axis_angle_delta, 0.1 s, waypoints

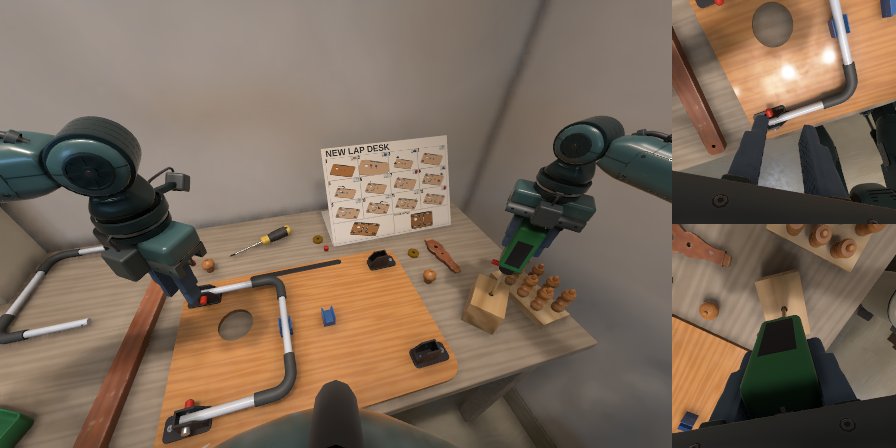R 481 -364 233, 0 0 -100, -55 -83 0, 42. L 346 225 274, -1 0 -100, -32 -95 1, 28. Base. Head 0 40. Camera 114 0 594, 77 0 -64, 0 -100 0

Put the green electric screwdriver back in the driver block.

right position: 0.0 0.0 0.1; rotation: -0.10 -0.96 0.27 0.6; gripper: 3.2
left position: 0.0 0.0 -0.1; rotation: -0.46 -0.62 0.63 0.6
base: 0.0 0.0 0.0
head: 0.3 -0.1
